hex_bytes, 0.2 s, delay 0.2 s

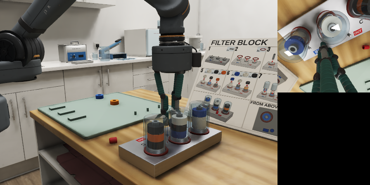R 84 214 591, 1 100 0, -55 0 -83, 14. Base. Camera 267, 0 22 98, 100 2 0

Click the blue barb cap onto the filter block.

8017FF823800800800ED4800800800
